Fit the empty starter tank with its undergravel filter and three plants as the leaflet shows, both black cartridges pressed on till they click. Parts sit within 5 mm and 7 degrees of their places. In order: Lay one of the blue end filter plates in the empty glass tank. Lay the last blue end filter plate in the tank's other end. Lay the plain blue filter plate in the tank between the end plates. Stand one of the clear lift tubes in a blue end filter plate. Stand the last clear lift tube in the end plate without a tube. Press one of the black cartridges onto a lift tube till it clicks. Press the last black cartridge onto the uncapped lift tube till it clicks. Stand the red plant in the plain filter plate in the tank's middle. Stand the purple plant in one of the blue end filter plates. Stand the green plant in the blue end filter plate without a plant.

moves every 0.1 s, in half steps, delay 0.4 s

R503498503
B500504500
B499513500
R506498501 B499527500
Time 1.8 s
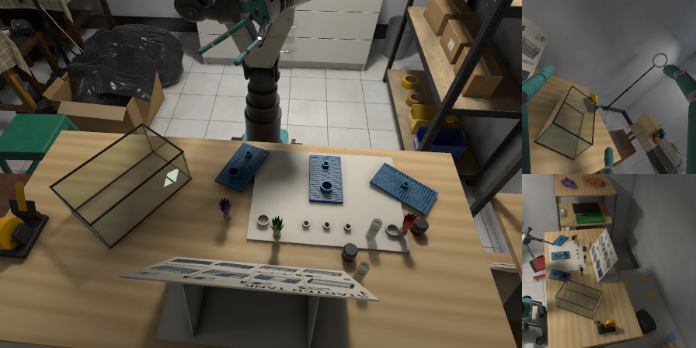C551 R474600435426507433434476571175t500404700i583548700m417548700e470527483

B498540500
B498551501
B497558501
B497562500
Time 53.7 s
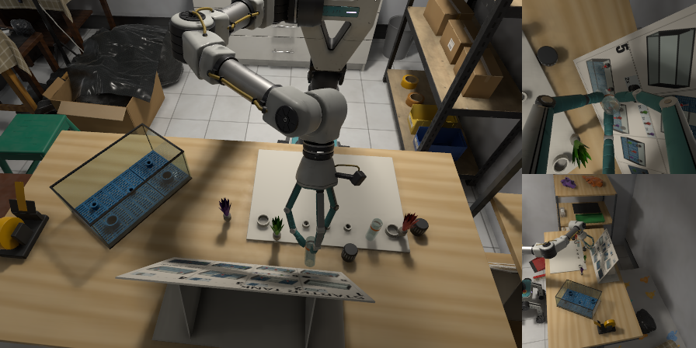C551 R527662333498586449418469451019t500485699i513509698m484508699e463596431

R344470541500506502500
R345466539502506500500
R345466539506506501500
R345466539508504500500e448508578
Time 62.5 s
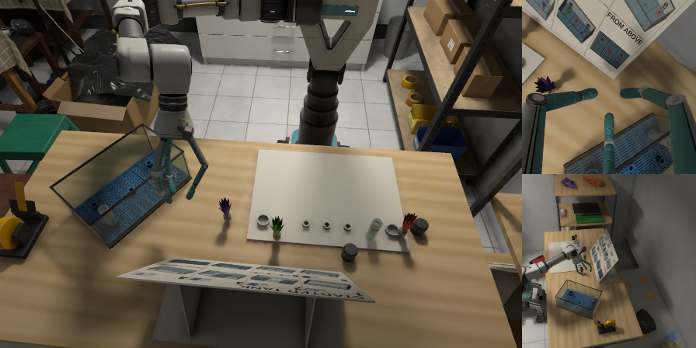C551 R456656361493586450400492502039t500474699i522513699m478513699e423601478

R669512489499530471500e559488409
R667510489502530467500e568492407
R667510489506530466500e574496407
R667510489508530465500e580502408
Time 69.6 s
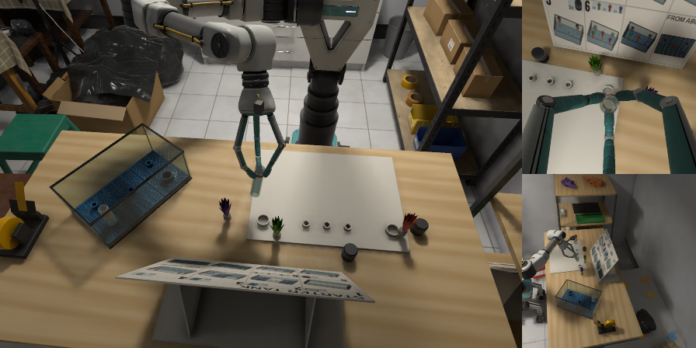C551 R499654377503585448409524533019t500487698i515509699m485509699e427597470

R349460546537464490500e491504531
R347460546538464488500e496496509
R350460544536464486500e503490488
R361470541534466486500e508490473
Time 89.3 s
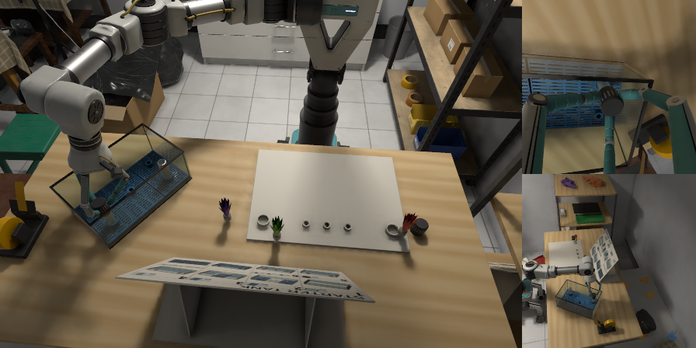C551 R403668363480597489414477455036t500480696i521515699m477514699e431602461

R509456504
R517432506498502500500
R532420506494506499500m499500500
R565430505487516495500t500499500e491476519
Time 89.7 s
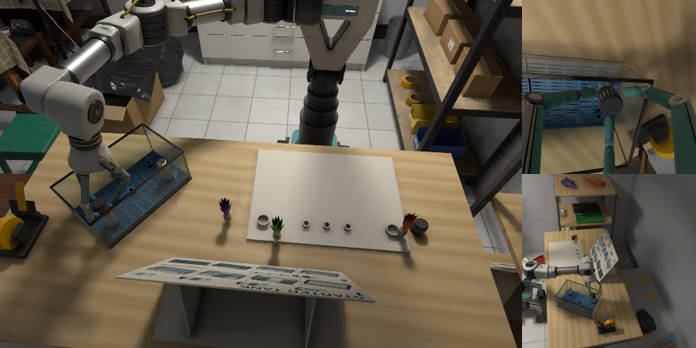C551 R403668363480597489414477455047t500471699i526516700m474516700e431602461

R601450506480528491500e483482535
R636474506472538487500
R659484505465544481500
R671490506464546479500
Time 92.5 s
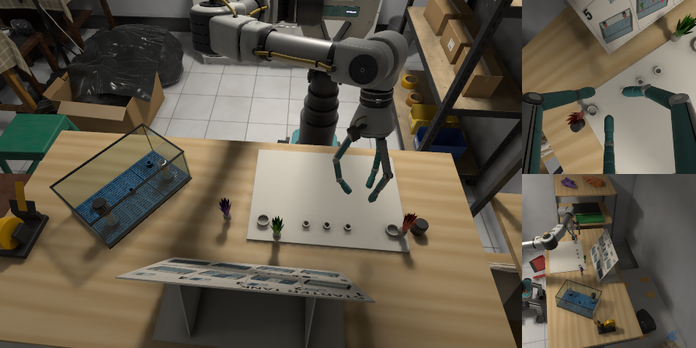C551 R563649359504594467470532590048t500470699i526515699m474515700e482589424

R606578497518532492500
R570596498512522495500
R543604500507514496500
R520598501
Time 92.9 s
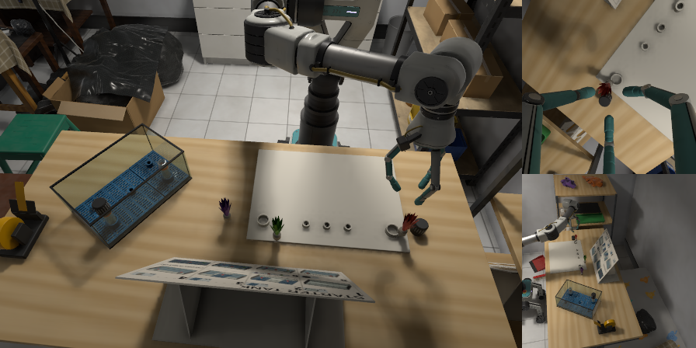C551 R590650358507598484498516599048t500470699i526515699m474515700e511592419

R508582500
R503554503
R501528502
R501510502
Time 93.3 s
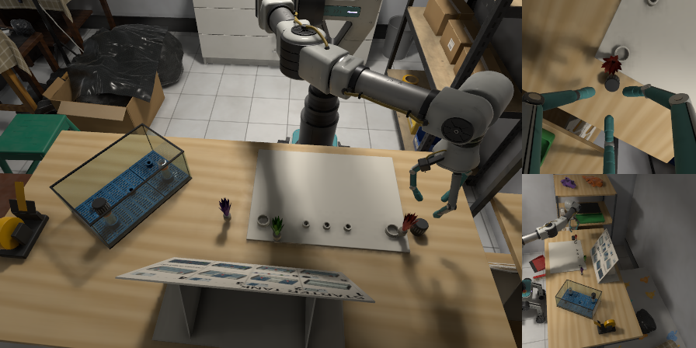C551 R604662358509599492513507599048t500470699i526515699m474515700e527601418

hold
hold
hold
hold
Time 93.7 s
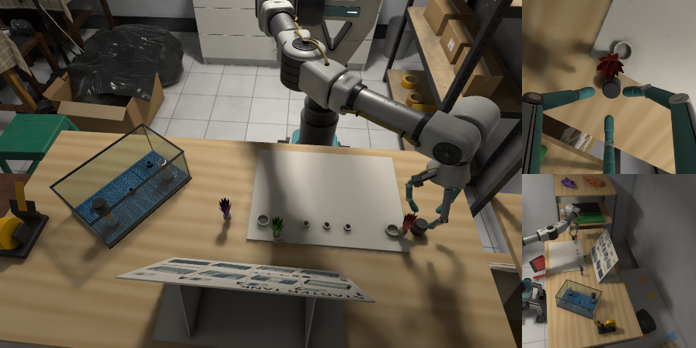C551 R605675358510599493515506599048t500470699i526515699m474515700e527606417

hold
R500498502
R498498501
hold
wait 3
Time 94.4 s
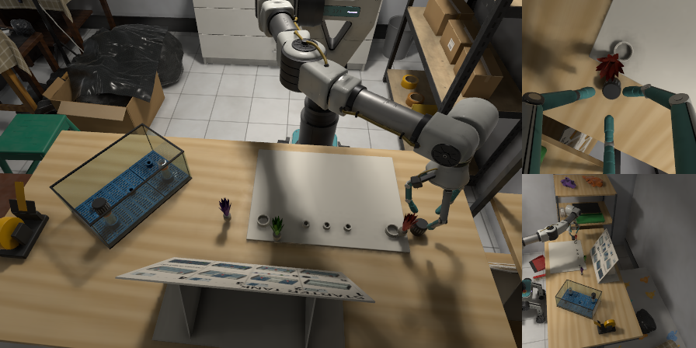C551 R605676358510599493515506599048t500470699i526515699m474515700e527607417

R501512502t500499500i501501500m499501500
R501526502
R503544503t500499500
R503554503
R501550502
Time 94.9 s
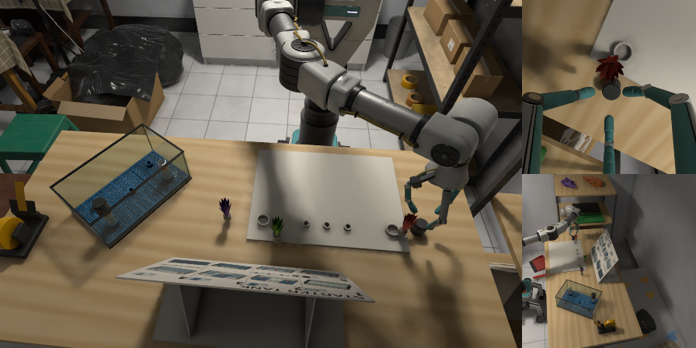C551 R605676358510599493515506599048t500469699i526515699m474515700e526607417

R501540502
R501524502
hold
R501504502
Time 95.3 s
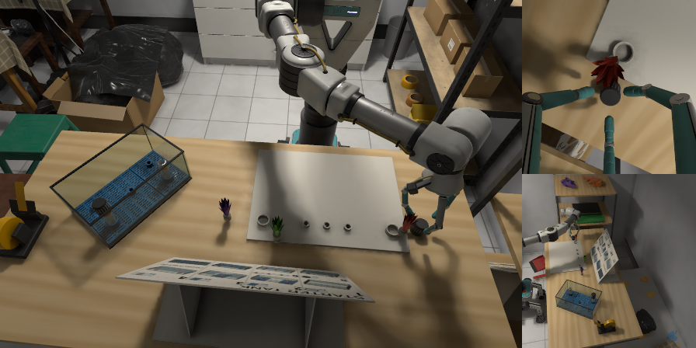C551 R605683358510599493515506599050t500468699i527516699m473516700e526610417

hold
hold
hold
Rt500502500i498499500m503498500
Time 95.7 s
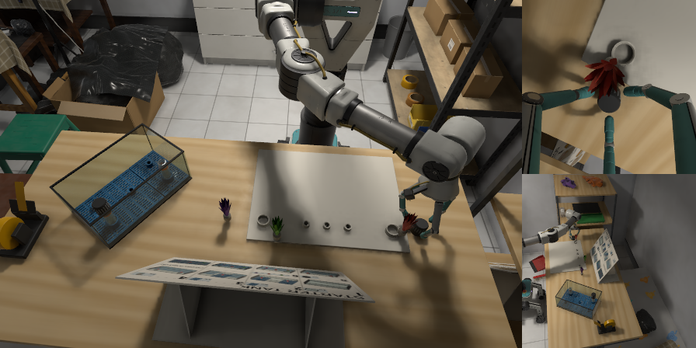C551 R605687358510599493515506599050t500468699i527516699m473516700e526613417

Rt500504500i496497500m504497500
Rt500504500m504497500
Rt500504500i496497500m504497500
Rt500504500i496498500m505497500
Rt500504500i496498500m505497500
Rt500504500i496498500m505497500
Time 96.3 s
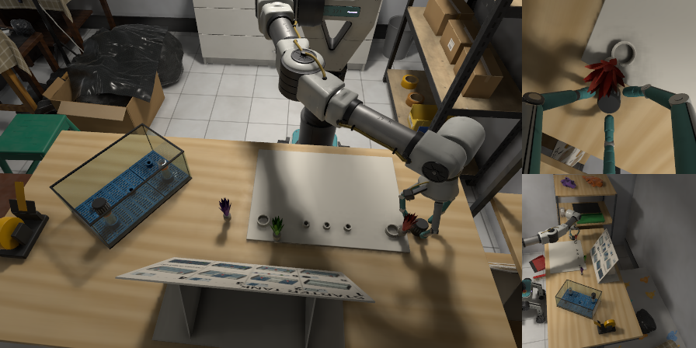C551 R605687358510599493515506599046t500471699i525515699m475515700e526613417

Rt500504500i496498500m501500500
Rt500503499i495497498m505497498
Rt500510497i486492495m515492495
Rt500517494i478487491m524486490
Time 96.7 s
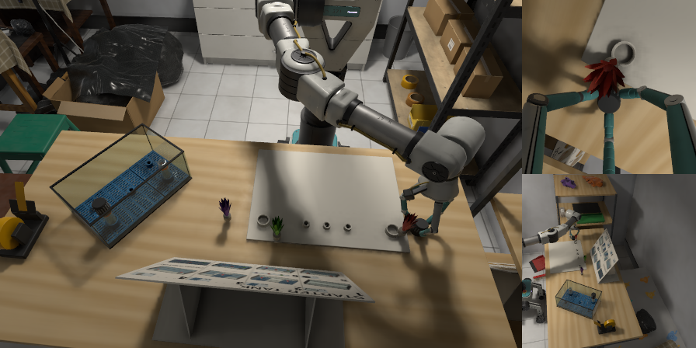C551 R605687358510599493515506599034t500476699i520512699m481511700e526613417

Rt500518494i476486491m525486490
R501494502
R501476502i476486490
R501452502
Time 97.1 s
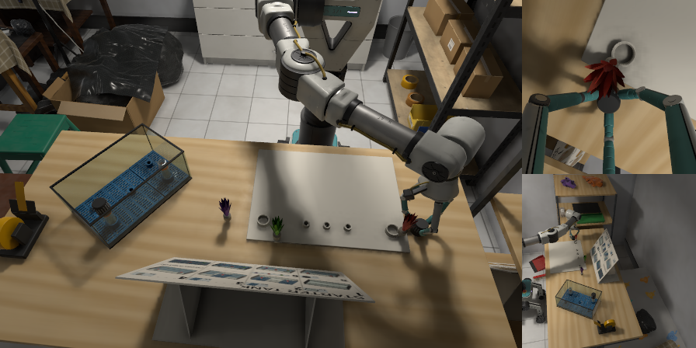C551 R605687358510599493515506599030t500478699i519511699m482510699e526613417

R501418502
R500392502
R495376505500500502500
R486370507498500501500
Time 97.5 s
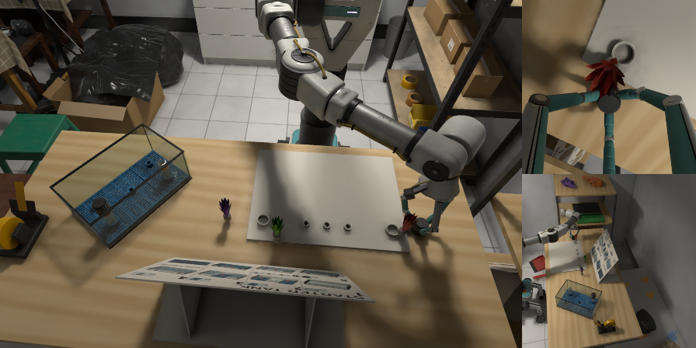C551 R605686358510599493515506599029t500479698i519511699m483510699e526612417

R464372514493502502500
R438382520487504501500
R404406530481506502500
R376434538475506502500
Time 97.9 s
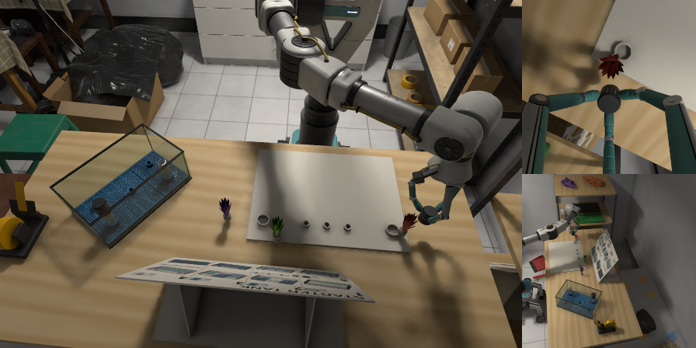C551 R605669358510599492515506599029t500479698i518511699m483510699e527605418

R355462546471506501500
R344482549469506501500
R342494550469506501500
R341500552470506503500
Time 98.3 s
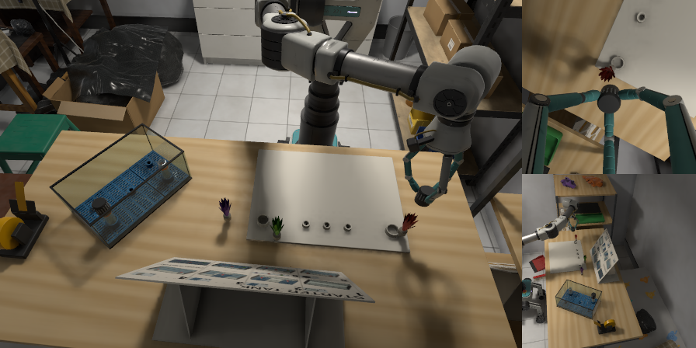C551 R594652360509598485517514598029t500479698i518511699m483510699e516594418

R342502550472506504500e334492573
R342502550475506502500
R342502549479506501500
R342502549484506500500
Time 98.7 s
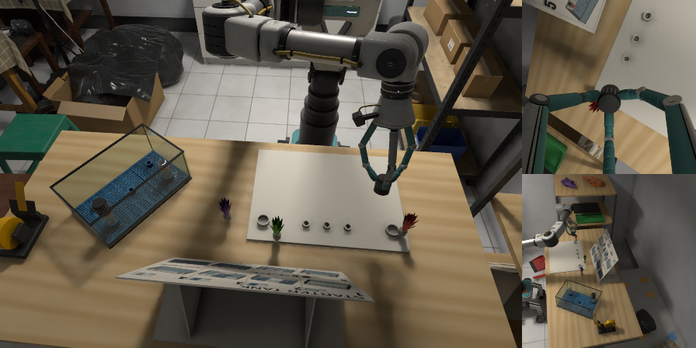C551 R573648365508595469520529594029t500479698i518511699m483510699e486588423

R341500546487506501500
R341500544492506500500e372528621
R342500542498506500500
R342498542502506499500
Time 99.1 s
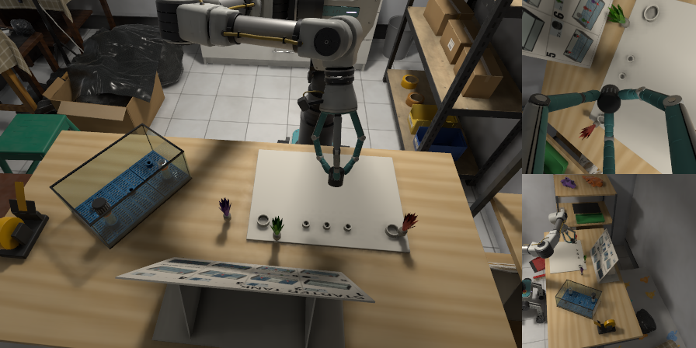C551 R543649373506588453523544587029t500479698i518511699m483510699e459588436

R342498542508506500500
R340498540513506499500
R340498540518504500500i477485490m524487490
R341498538523504499500e450528607
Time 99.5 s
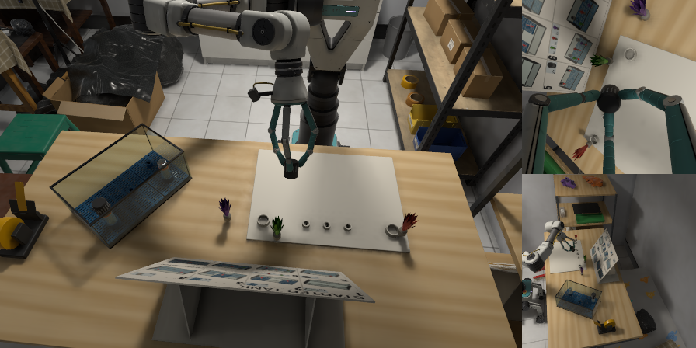C551 R521649378505586449526548584029t500479698i518511699m483510699e438592454

R341496536527504498500
R341496536531506499500
R341494536533506498500
R341496536533506500500
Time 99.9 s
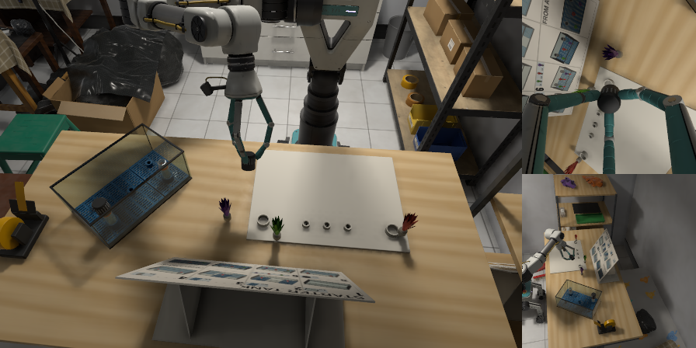C551 R491649386504589455529542586029t500479698i519511699m483510699e424599474

R344498534533504500500
R346504533533504500500
R361518530531504499500e496500507
R380534529527504500500e499504504
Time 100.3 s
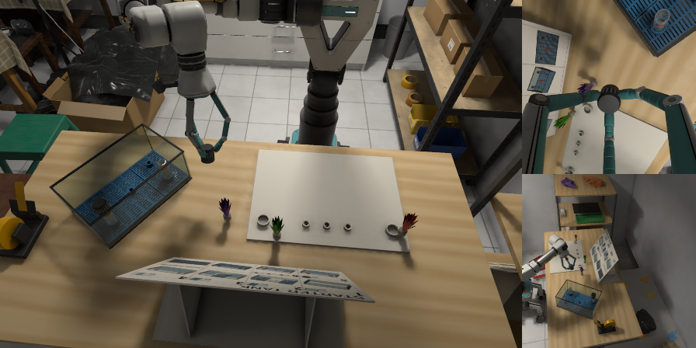C551 R465649392505595471532526591029t500479698i519511699m483510699e419602487

R417546521518504500500
R451550515512502503500
R480540507
hold
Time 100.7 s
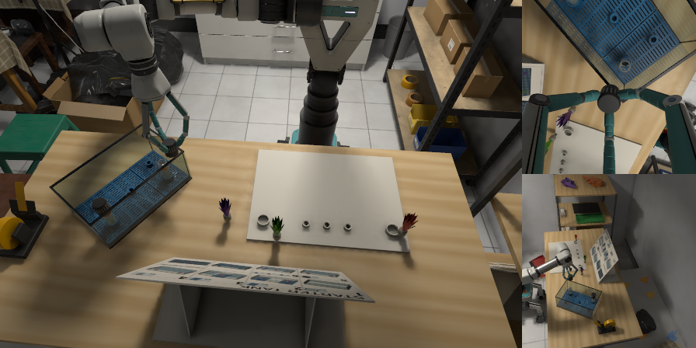C551 R441651398505599488534509594029t500479698i519511699m483510699e418603490

hold
hold
hold
hold
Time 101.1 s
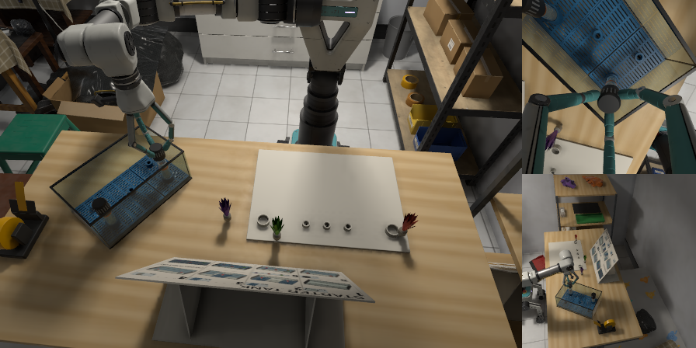C551 R432659400505600495535503594029t500479698i519511699m483510699e418605491

hold
R504496501
R506494501
Rt500516495i475486490m523486491
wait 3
R502508500499500498500t500529489i461477480m539478480
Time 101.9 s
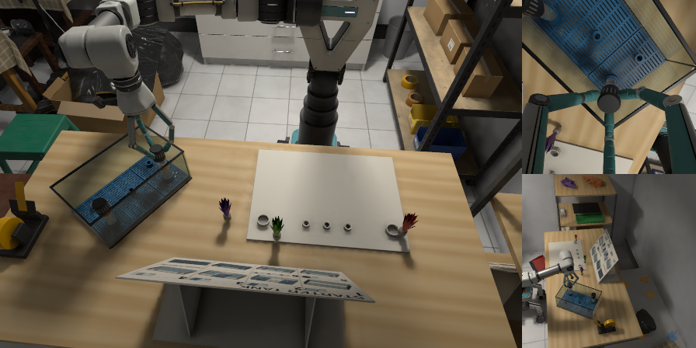C551 R432660400504600495535503594029t500479698i519511699m483510699e418605491

R502516500499500496500t500544479i444467463m556468463
R501524502t500546478i442466461m558467461
R501522502i442465460
R501522502t500544479i442464460m558466460
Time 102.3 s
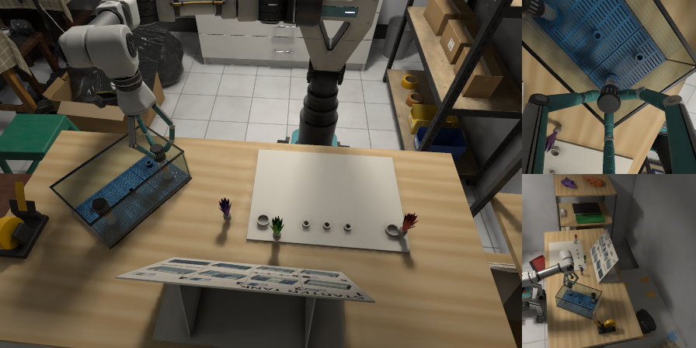C551 R433659400504600495535503594029t500479698i518511699m483510699e418605491

R501520502
R502520500
R502518500
R502522500
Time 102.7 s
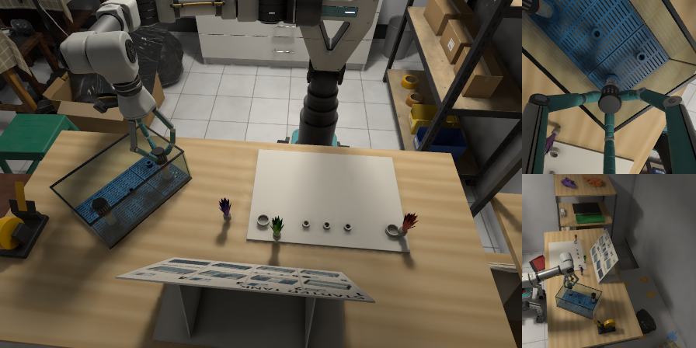C551 R433663400506600495535503594027t500481697i518512699m484510699e418606492

R501526502
R501528502t500543480i443463460
R501532502
Rt500544478i443465462m557466461
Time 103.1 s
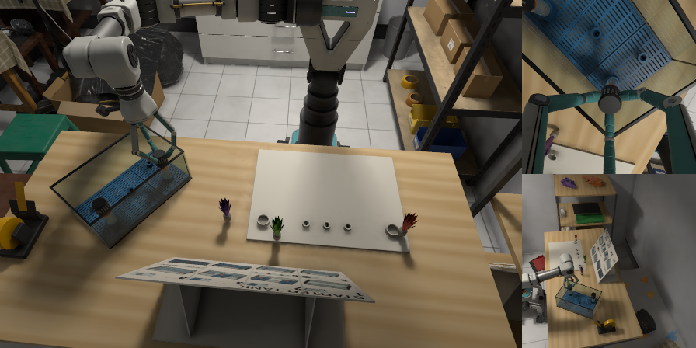C551 R433666400506600494535503594027t500481697i518512698m484511699e418607492

hold
hold
hold
R501514502
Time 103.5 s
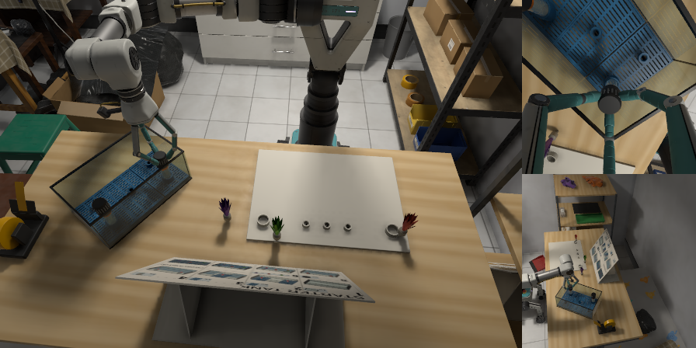C551 R433667400506600494535504594027t500481697i517512698m484510698e418607492

R501506502
R501502502
R501498502
R501498502
hold
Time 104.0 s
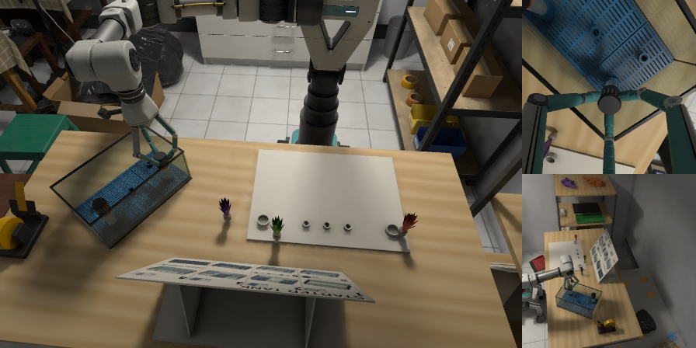C551 R433668400506600494535504594027t500481696i517512698m483510698e418608492

hold
R503496503
hold
hold
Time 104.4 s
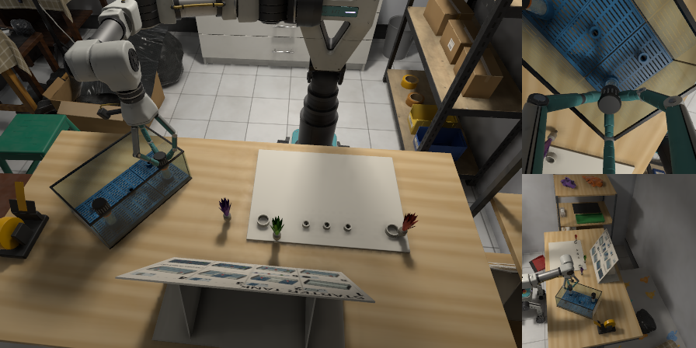C551 R433668400506600495535503594027t500481696i517512698m483510698e418608492

hold
Rt500539483i451469470m551471469
R502498500t500517494i477486491m523487491
Rt500499500i500500501m500500501
Rt500499500i501500500m499500500
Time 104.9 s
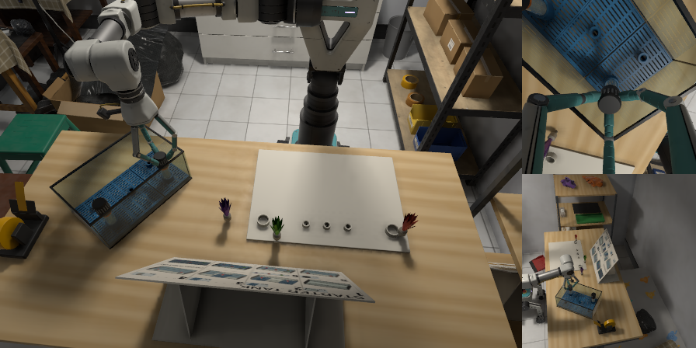C551 R433667400506600495535503594027t500481696i517512698m483510698e418608492

Rt500499500i501501500m499501500
Rt500499499i501501499m499501499
Rt500497500i503501500m498501500
Rt500497500i503501500m498501500
R503496503t500497501i503501500m497502500
R503482503t500497501i503501500m496503500
R503462503t500497502i503500500
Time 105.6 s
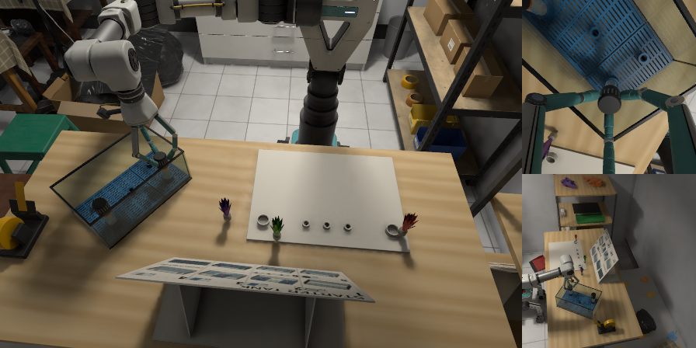C551 R432667400506600495535503594033t500478696i519514699m480511699e418608492

R506438501t500497502i502500501
R515424499498502500500i502500501m499500501
R543432492492506500500
R578452484484512500500m499500500
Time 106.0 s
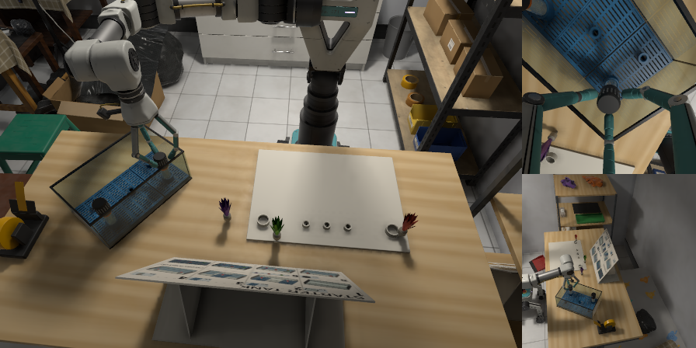C551 R432667400506600495535503594041t500474697i523515699m477514699e418608492

R615476476475518500500
R641492468469522501500t500499500
R658500466466524498500e502496490
R667504464464524495500
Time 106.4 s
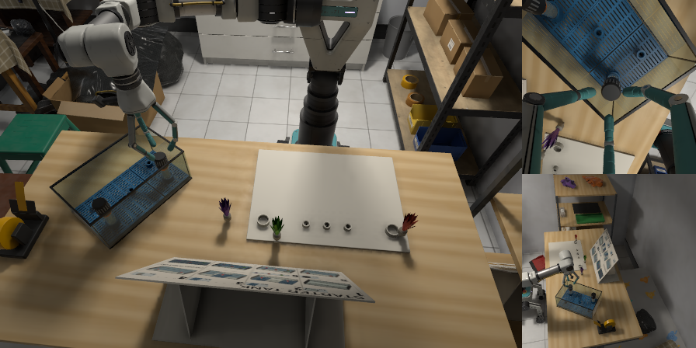C551 R434657400506600493536504593046t500471699i526515700m474515700e418605491

R669504463465524494500
R669506463465524492500
R670506461467524490500e526488428
R670506461471522491500e536480410
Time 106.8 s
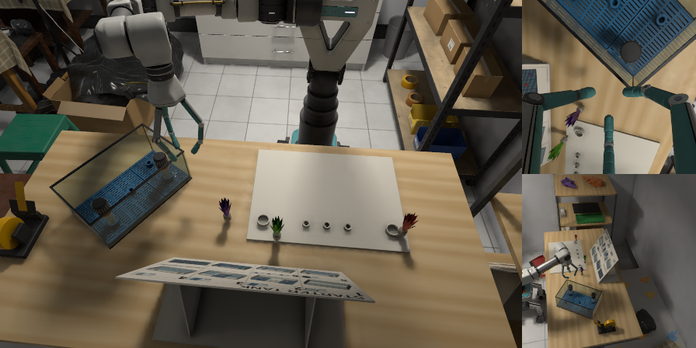C551 R454655394504597478546518587047t500470699i526515700m474515699e418605490

R668504460476522490500e550476393
R668504458482522489500e564472380
R668504458486522488500e580472371
R669504456491522487500
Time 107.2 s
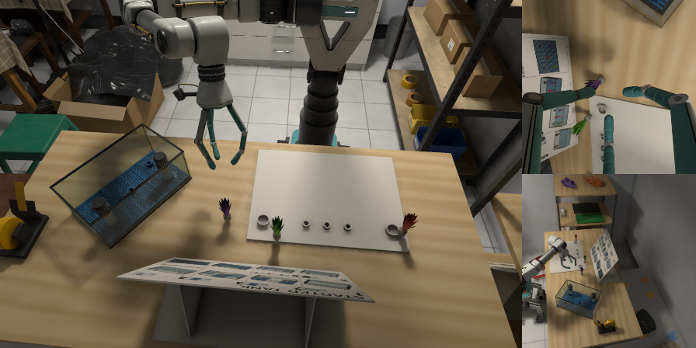C551 R480656386502591459557533575047t500470699i526515700m474515699e421603482

R667504456495522488500
R667504456498522489500
R667502454502522490500e636488378
R667502454507522489500e648486389
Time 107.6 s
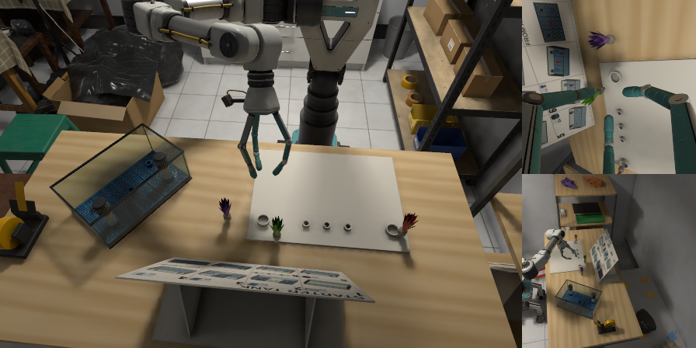C551 R507656378501586449568537563047t500470699i526515700m474515699e431598462

R667502454511522490500
R667502454514522491500
R668502452516522492500
R668502452517522490500
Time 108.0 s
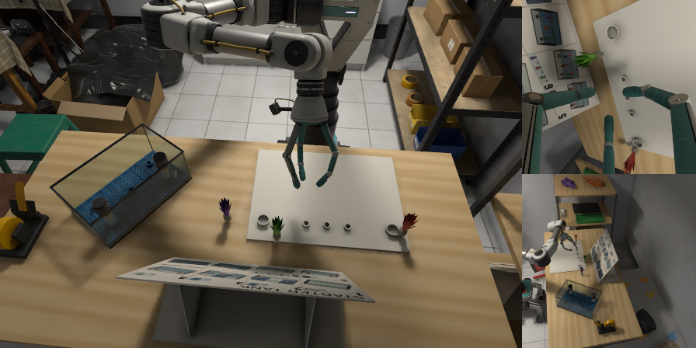C551 R530657372500585447576534555047t500470699i526515700m474515699e451595440

R666502451518522492500
R659500454518522492500
R636502463514520493500
R607502472510516494500
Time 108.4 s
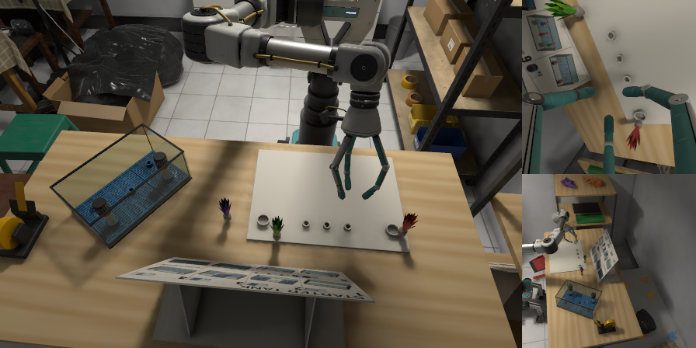C551 R559658363497589455585526546047t500470699i526515700m474515699e477593425

R566500483505510497500
R535498492
hold
hold
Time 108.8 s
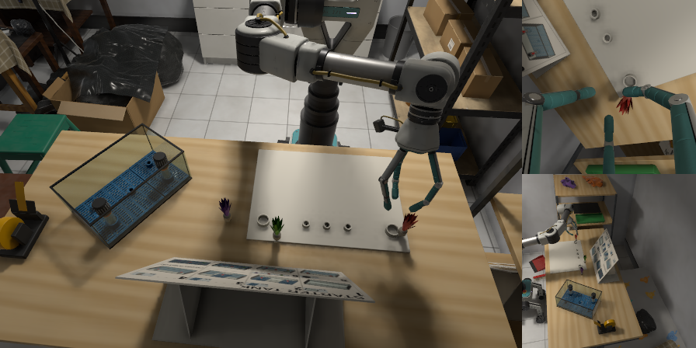C551 R582659357496593464590519539047t500470699i526515700m474515699e506596418

hold
hold
hold
hold
